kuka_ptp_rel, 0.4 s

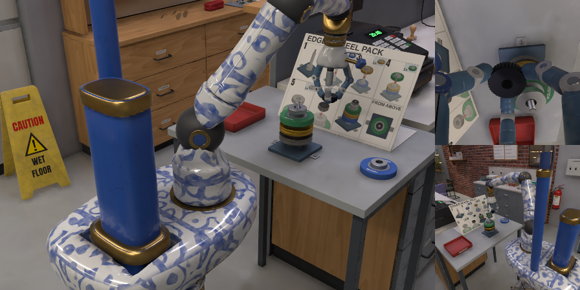R joints 49 32 58 91 -28 73 -129, 523 -63 189, -1 1 -100, -80 60 1, 35, tips 0 -27 146, 23 12 146, -21 12 146. Torso joints 571. Base. Camera -687 -736 726, 66 60 -45, 67 -74 -2

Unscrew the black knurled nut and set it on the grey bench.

PTP_REL {A1 -7.19, A2 5.90, A3 -16.43, A4 1.67, A5 0.14, A6 -12.88, A7 38.77}
GRIP(20.1)
SET_thumb({thumb_x 0.0, thumb_y 1.8, thumb_z -0.8})
SET_index({index_x -1.9, index_y -2.0, index_z -1.0})
SET_middle({middle_x 2.0, middle_y -2.0, middle_z -1.0})
